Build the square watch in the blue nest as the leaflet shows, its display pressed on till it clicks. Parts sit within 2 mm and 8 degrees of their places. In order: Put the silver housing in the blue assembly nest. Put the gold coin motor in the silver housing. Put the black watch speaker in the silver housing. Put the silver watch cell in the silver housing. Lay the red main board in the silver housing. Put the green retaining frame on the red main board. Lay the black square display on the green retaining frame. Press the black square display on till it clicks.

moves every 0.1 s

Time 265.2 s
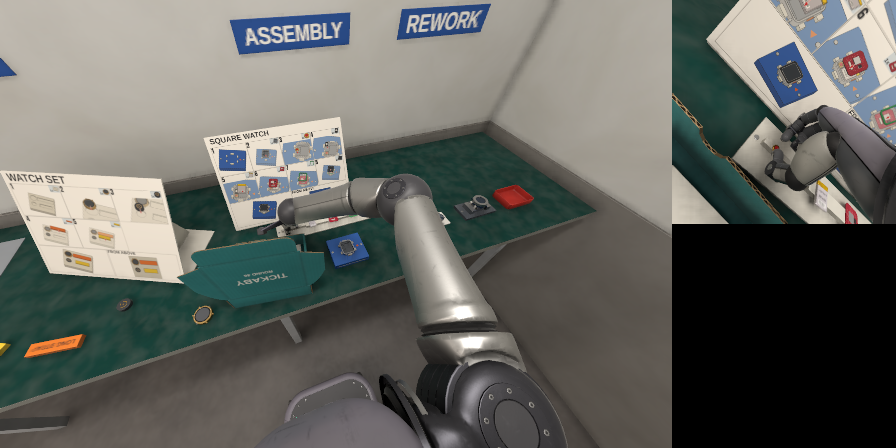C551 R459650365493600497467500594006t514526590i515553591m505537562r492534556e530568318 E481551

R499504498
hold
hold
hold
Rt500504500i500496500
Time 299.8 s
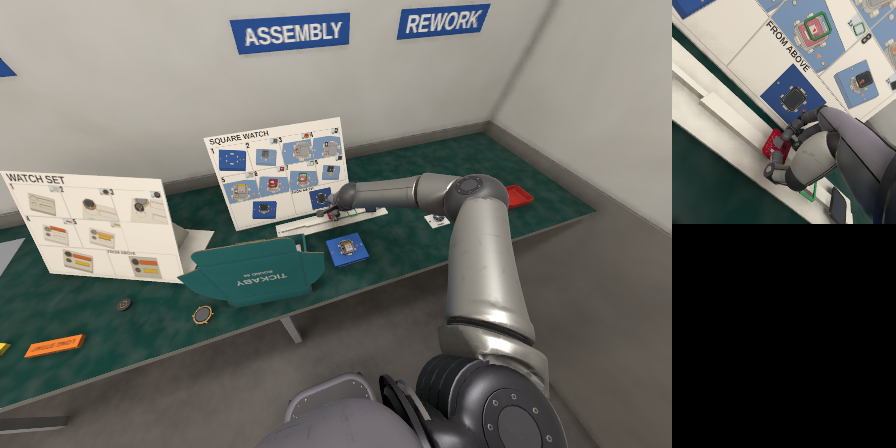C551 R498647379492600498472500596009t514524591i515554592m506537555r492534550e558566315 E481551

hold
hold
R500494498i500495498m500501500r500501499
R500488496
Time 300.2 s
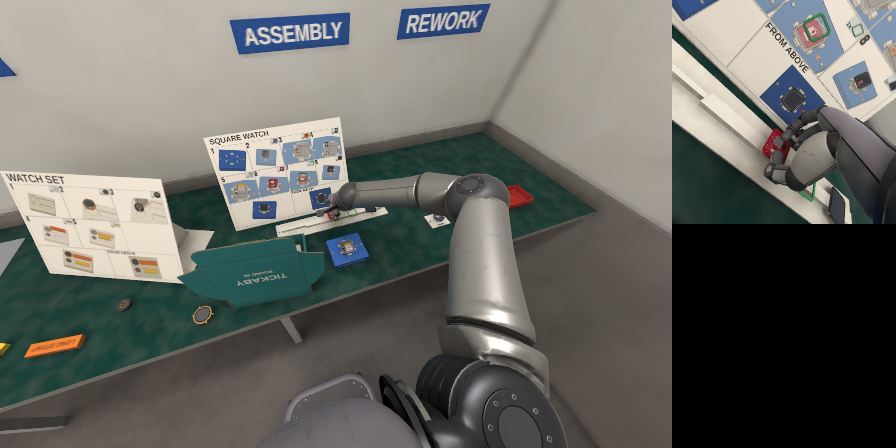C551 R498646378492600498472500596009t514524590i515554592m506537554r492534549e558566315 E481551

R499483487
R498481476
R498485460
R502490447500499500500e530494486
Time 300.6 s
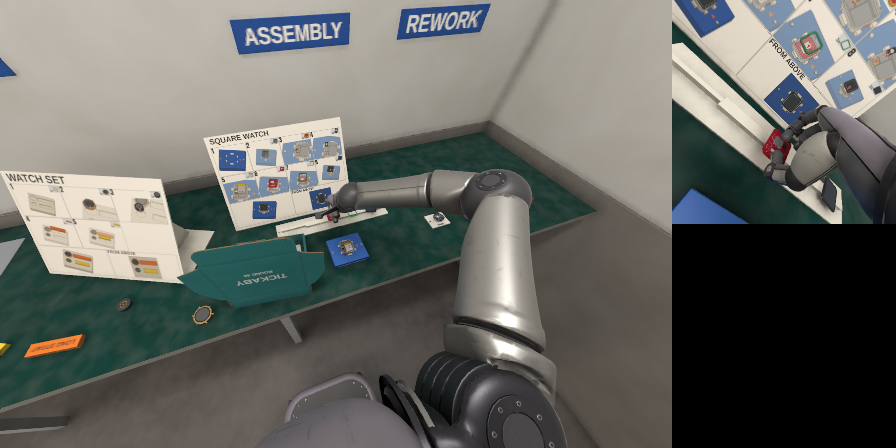C551 R498641370492600498472500596009t514524590i515554592m506538555r492535549e563562313 E481551

R510495441e537499482
R520498442499499500500e543504477
R526501449
R528504458
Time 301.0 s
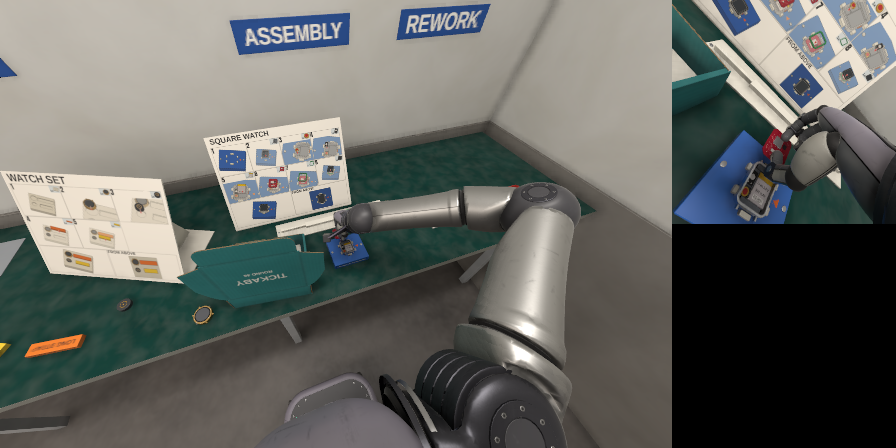C551 R504640352492600498471500596009t514524590i515554592m506538555r492535549e576562306 E481551

R522509470
R515512481
R507512490
R503509495
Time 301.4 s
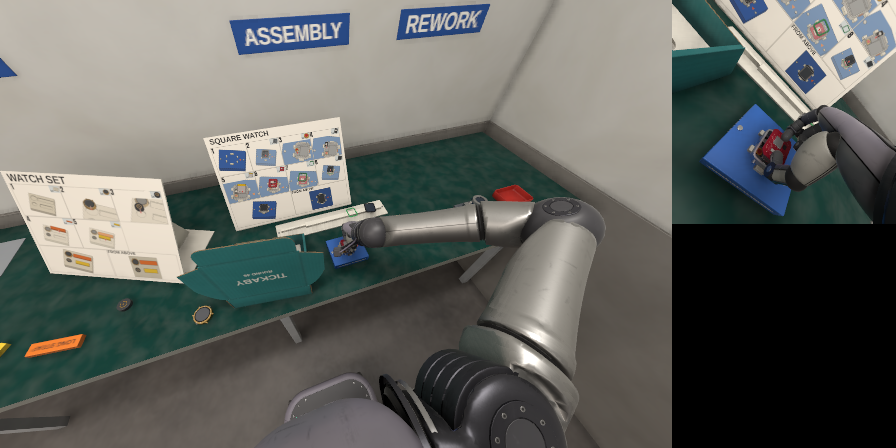C551 R509643346492600498471500596009t514524590i515554592m506538555r492535549e583565301 E481551

R500505498
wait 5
R499500500
hold
hold
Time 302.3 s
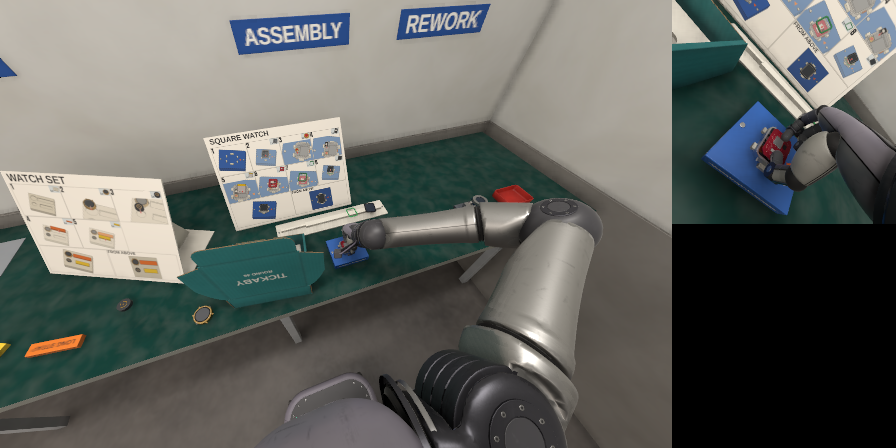C551 R510645346492600497471500596009t514524590i515554592m506538555r492535549e583566301 E481551

hold
R499501500501499500500
R499502500
R499503500
R499503499
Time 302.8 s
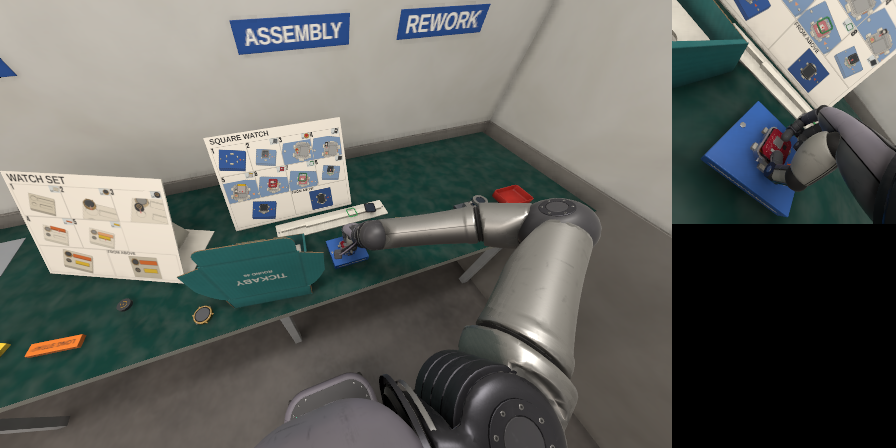C551 R510646346492600498470500595009t514524590i515554592m506538555r492535549e583566302 E481551

hold
R499501499
hold
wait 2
Rt500502500i501497499
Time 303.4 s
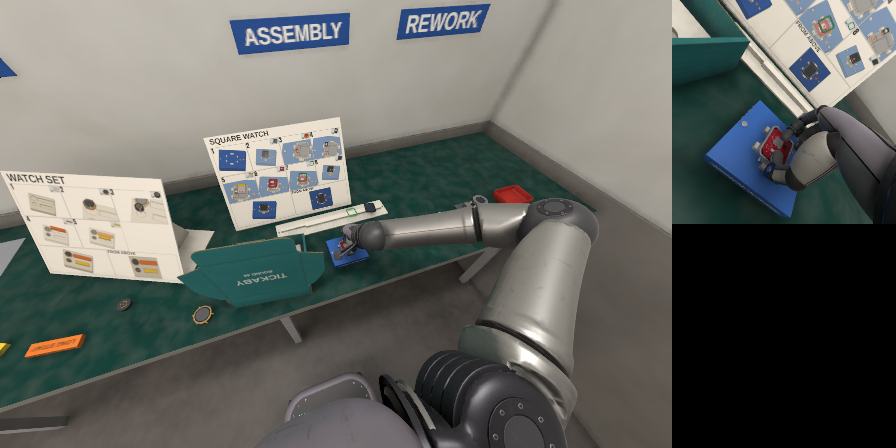C551 R510647346492600498470500595009t514524590i515554592m506538555r492535549e582566302 E481551

Rt500499500i500499500
Rt500498500i500502500
Rt500498500
Rt500499500i500504500m500500501r500500501
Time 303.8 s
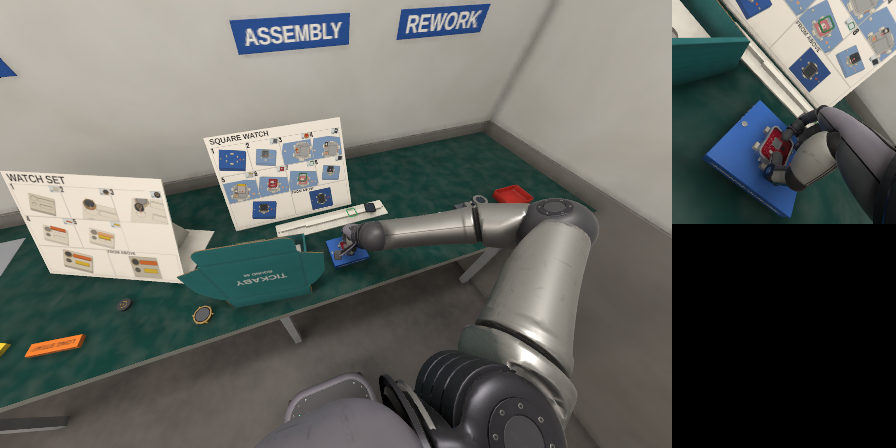C551 R510646346492600498470500595011t514522591i515555592m506538555r492535549e582566302 E481551

Ri500502500m500499504r500499503
Rm500500505r500499505
Rm500500505r500499505
R499499499m500500504r500500504
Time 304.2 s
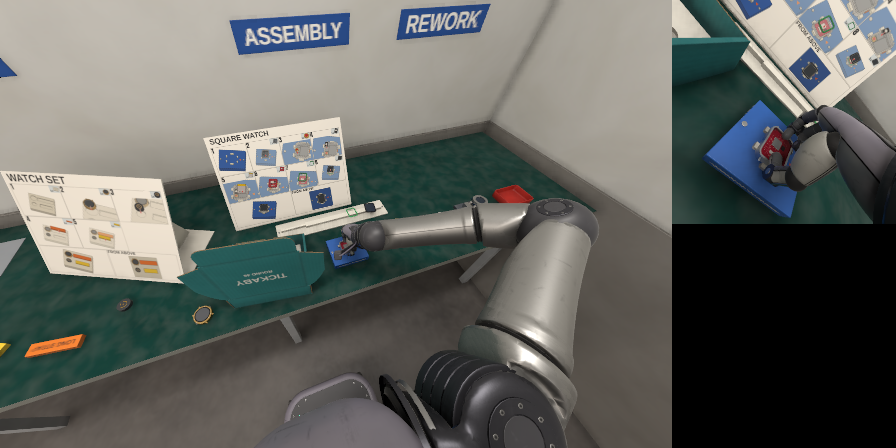C551 R510646346492600498470500595013t514522591i515557592m506537559r492534553e582566302 E481551

R499497499
R500494501
R501491503500500499500m500500501
R502489507501499497500
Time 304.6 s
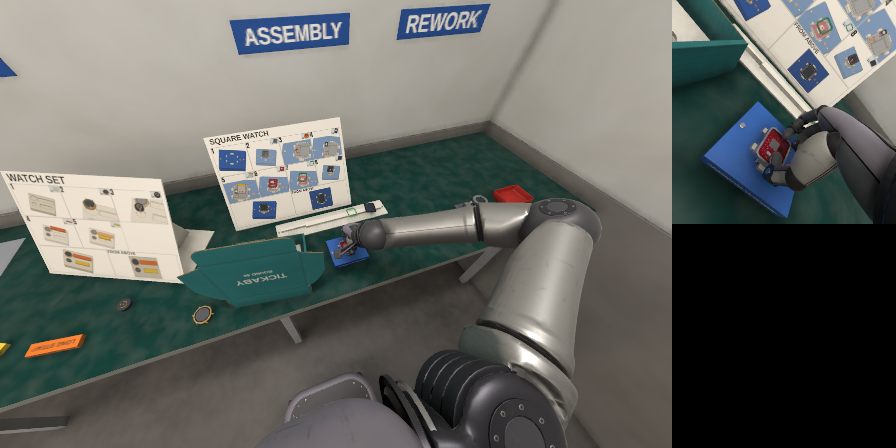C551 R510645346493600498470500595012t514522591i515557592m506537562r492534555e583566301 E481551

R503489512501498495500
R504491514502498494500
R504493513501498495500
R503496510
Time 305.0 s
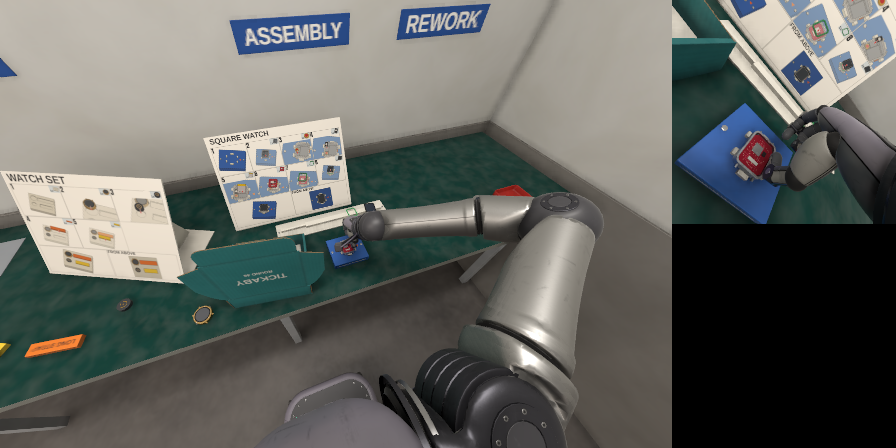C551 R511642350498600499468500595012t514522591i515557592m506537562r492534555e582563302 E481551

R502497506501499498500
hold
R500499501
hold
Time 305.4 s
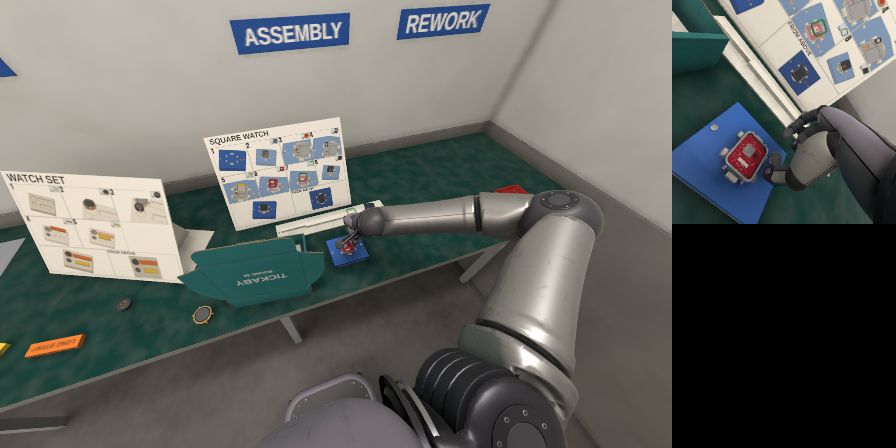C551 R512642352500600500467500594012t514522591i515557592m506537562r492534555e581563302 E481551

hold
hold
R499498504t499492500i499508499
R500496511t498489500i498512499
R501496523499499501500
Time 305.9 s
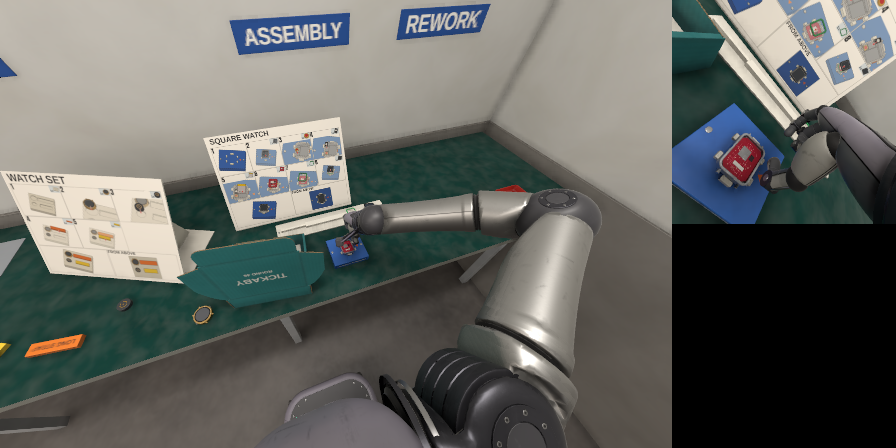C551 R512641355500600500467500594024t513514591i513565591m506537562r492534555e580562303 E481551

R504497535499499502500t499494500
R506499550498498503500
R507500560498497504500
R506503561499497505500
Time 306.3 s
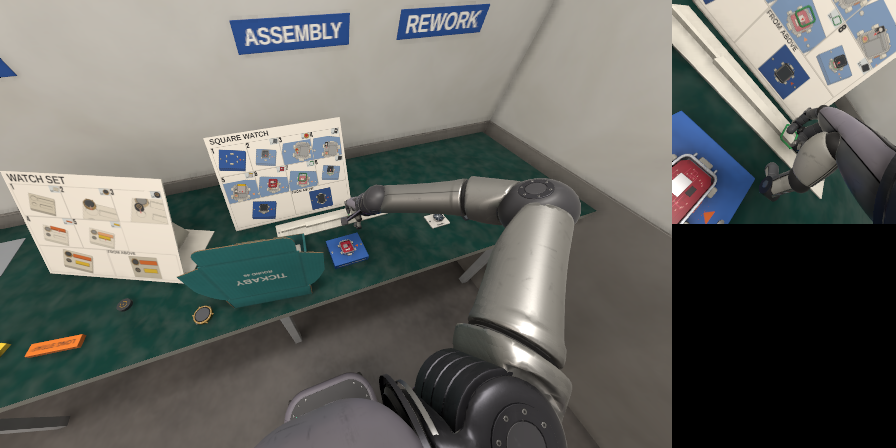C551 R514641371497600497464502593030t512510591i513569591m506537562r492534555e575561306 E481551

R505507555500497505500
R504512540
R503515525
R502514512
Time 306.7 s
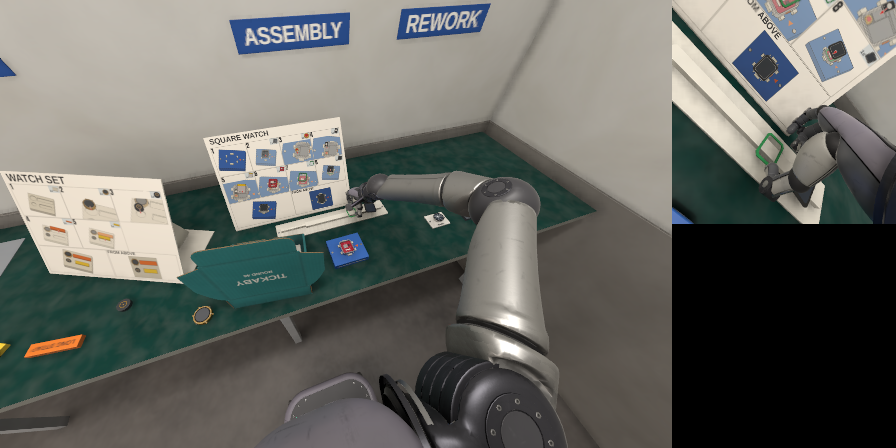C551 R515645384493600497462501593030t512510591i513569591m506537562r492534555e567564311 E481551

R501510504
hold
hold
hold
R499499499
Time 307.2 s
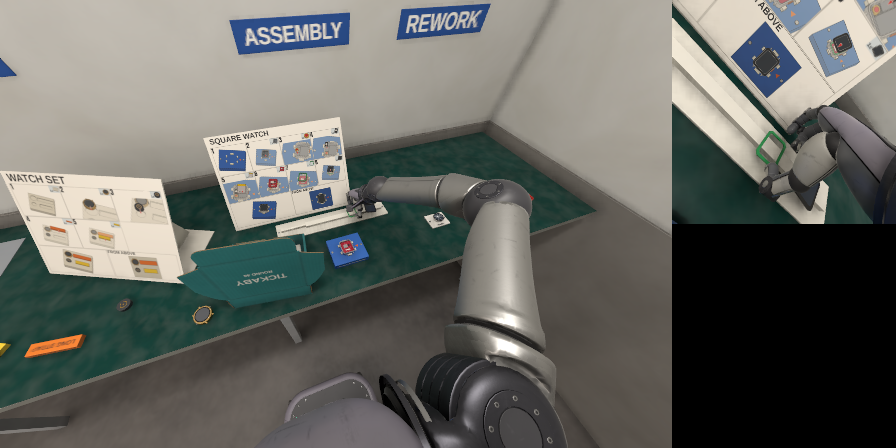C551 R515648385493600497462500593030t512510591i513569591m506537562r492534555e565566312 E481551

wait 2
R499501499
R499503499500501500500
R498506499
R498506499500501500500
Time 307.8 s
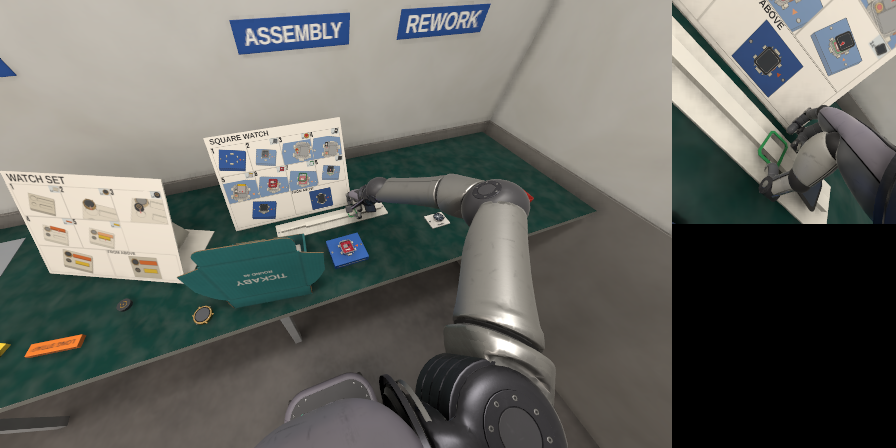C551 R515648385493600497463500593030t512510591i513569591m506537562r492534555e565567312 E481551

R499505499500501500500
R499504499
hold
hold
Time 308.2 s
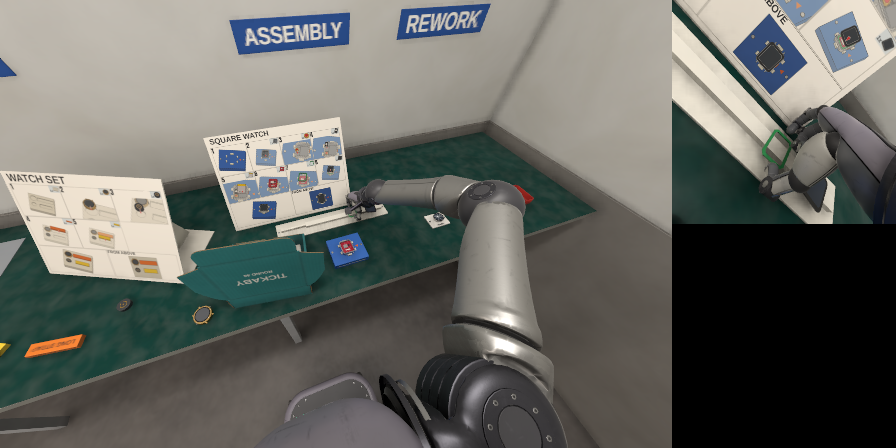C551 R515650385493600497464500593030t512510591i513569591m506537562r492534555e564567313 E481551

hold
hold
Rt501505499i501495500
hold
Rt501505500
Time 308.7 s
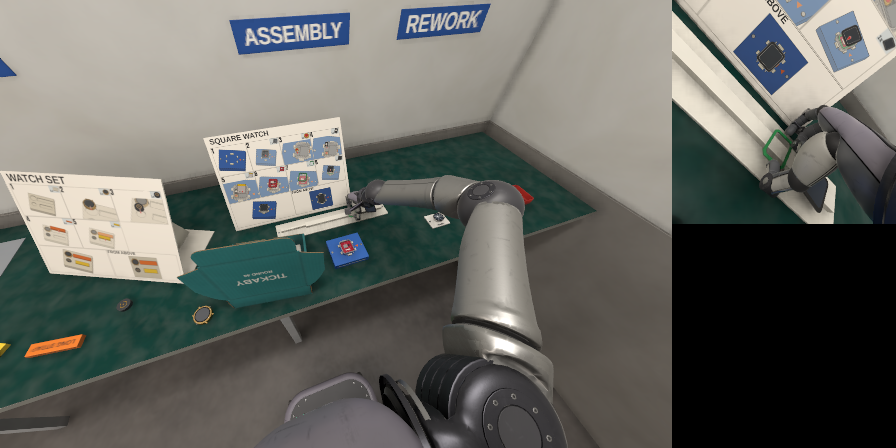C551 R515651385493600497464500593024t513514590i514565591m506537562r492534555e564567313 E481551

Rt500503500i500495500
Rt500502500i500495500
Rt500502500i500495500
Rt500499500i500499500
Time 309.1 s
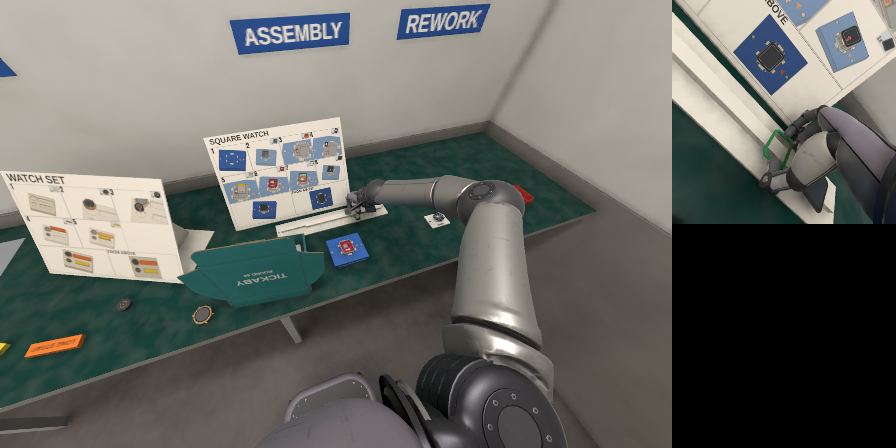C551 R515650385493600497464500593022t513514591i514562592m506537562r492534555e564567313 E481551

Rt500503500i500497499m500500498r500500498
R500498499t500503499m500500497
R500496499t501505499i501496499r500500497e504501498
R500493499i501495499m500500497
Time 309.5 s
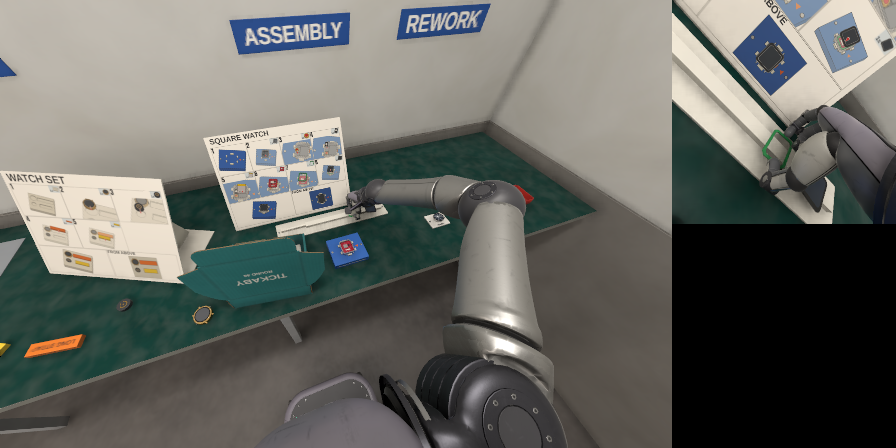C551 R515650385493600497464500593022t514515591i514562592m506537559r492534553e564567313 E481551

R500490499m500500497r500500498
R500489499r500500498
R499490499
R499493499t499504499m500500497r500500498
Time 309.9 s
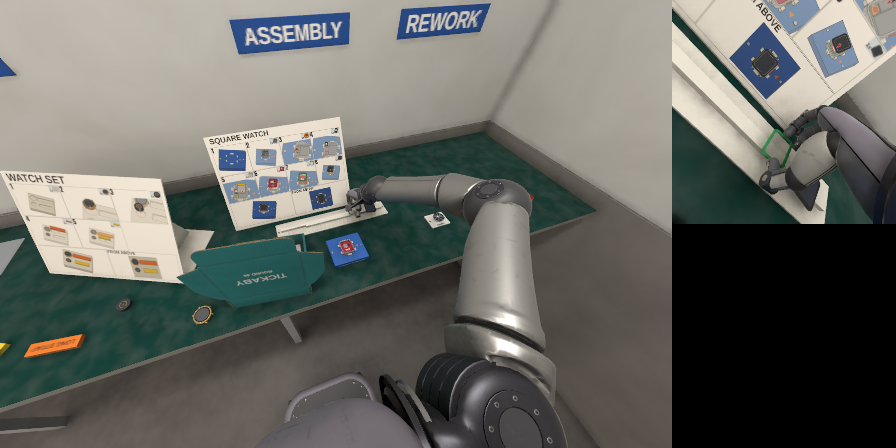C551 R515647385493600497464500593022t514515591i514562592m506537557r492534551e565566312 E481551

hold
hold
Rr500501499
hold
hold
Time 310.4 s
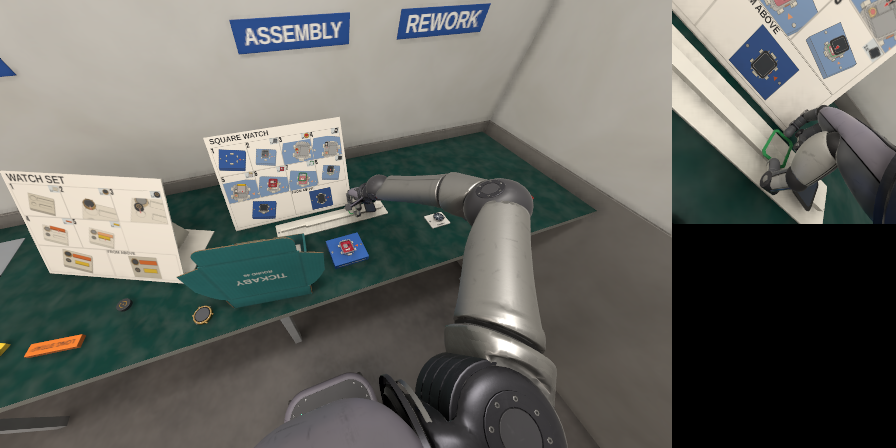C551 R515646385493600497464500593022t513515591i514562592m506537554r492535549e566566312 E481551

R499493497
R500487495500501501500
R502482485
R505480473500502501500
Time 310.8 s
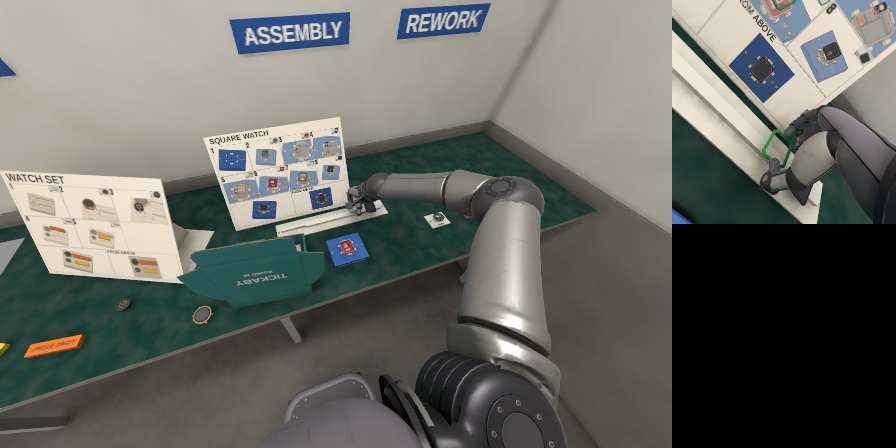C551 R515643382492600497465500594022t513515591i514562592m506537554r492535549e567564311 E481551

R507485456499502502500e536489477
R507491442499503503500e544498471
R499496434499503503500
R489498433499503503500
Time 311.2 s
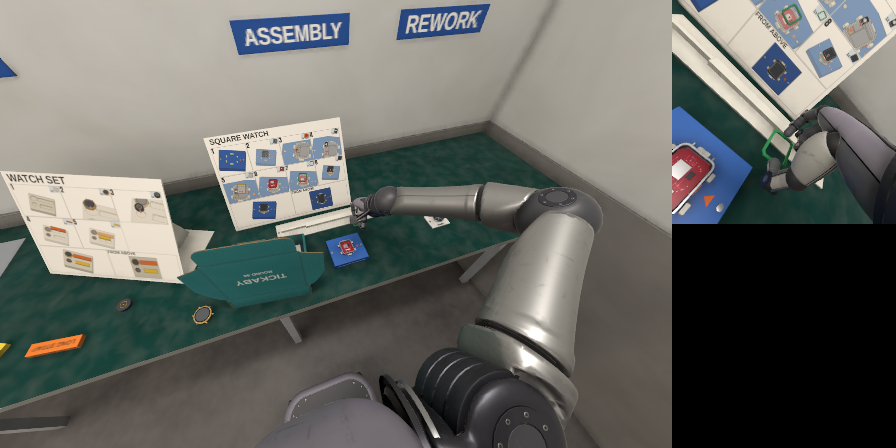C551 R517640364489599496468500595022t513515591i514562592m506537554r492535549e580562303 E481551

R480500439499502503500
R476503449499502503500
R480508463
R486512475
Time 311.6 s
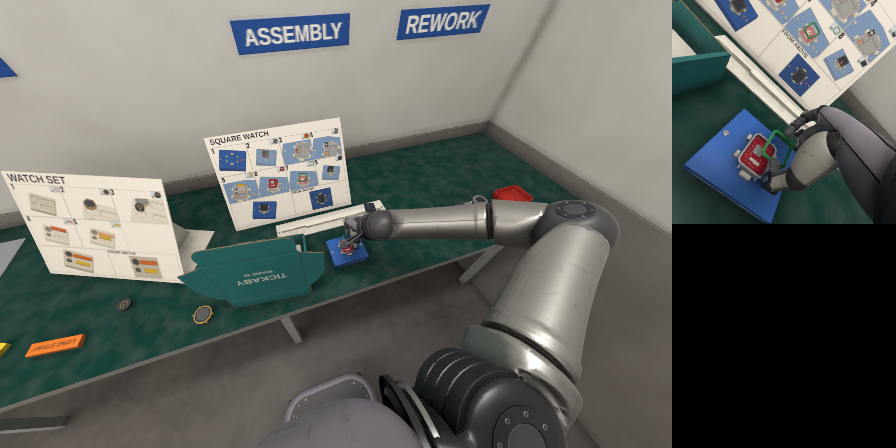C551 R511642348486599496470500595022t513515591i514562592m506537554r492535549e585564299 E481551

R492512486
R496509494
hold
R499502499
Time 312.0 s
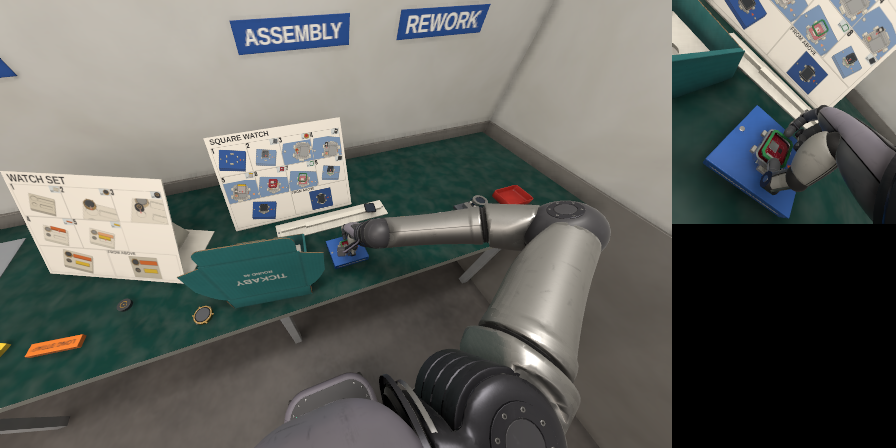C551 R509645346486599496470500595022t513515591i514562592m506537554r492535549e584566300 E481551

hold
hold
hold
R500502500498499507500
R500503501496499513500
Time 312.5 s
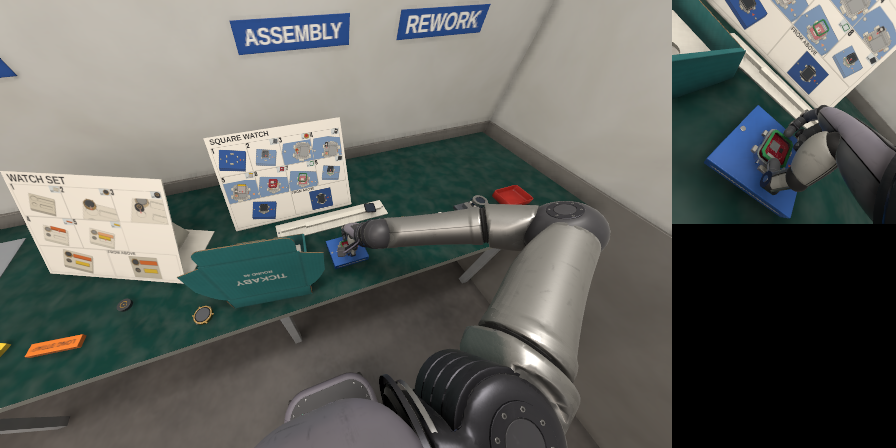C551 R509645346484599495469500595022t513515591i514562592m506537554r492535549e585566300 E481551

R501504501496499512500
R501503501
R500502500499500503500
hold
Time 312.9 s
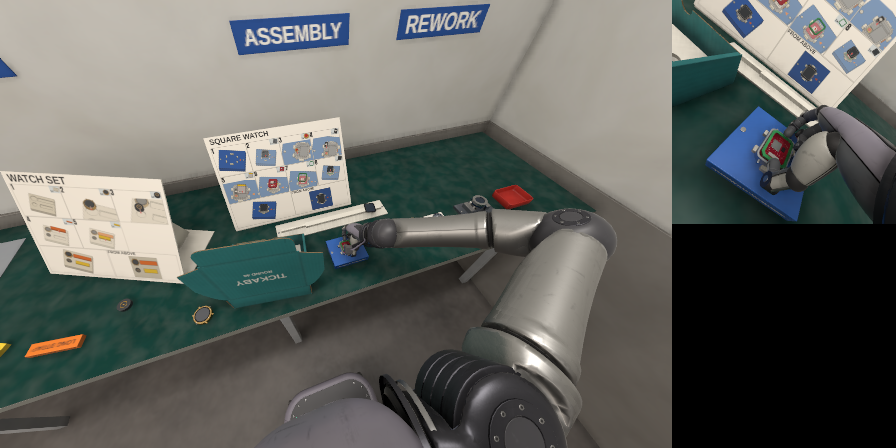C551 R509646346474596491469500595021t513515591i514562592m506537554r492535549e587568298 E481551

R499500499t501504499r500501499
hold
hold
Rt500503499i500496498
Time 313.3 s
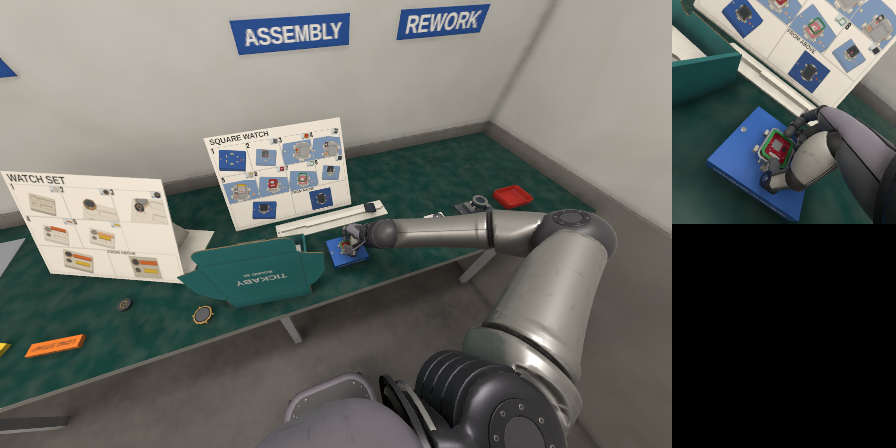C551 R509646346474596491469500595021t514515591i514562592m506537554r492536548e587568298 E481551

Rt500501500i500499500
Rt499499500i500501500
Rt499497500i500502500
Rt498496500i500504500
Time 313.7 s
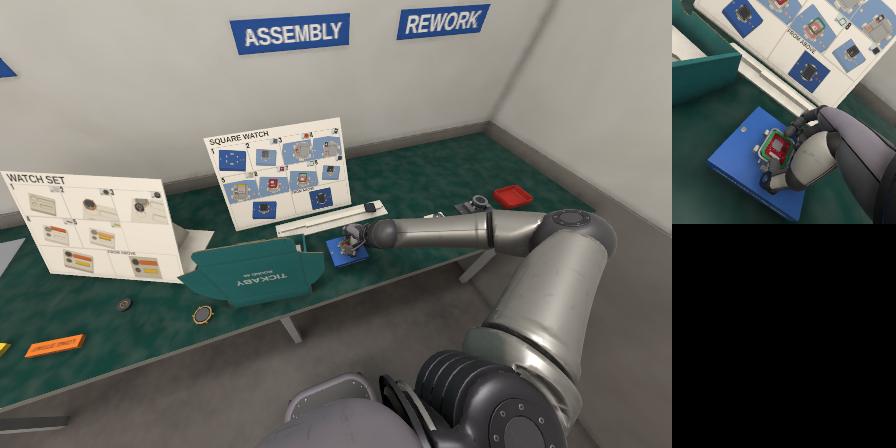C551 R509646346474596491469500595023t513514591i514562592m506537554r492536548e587568298 E481551

Rt499495500i500505500
Rt499495500i499505500m500500504r500499504
Rt500497500m500500505r500498505
Rt501500500m500499506r500498506
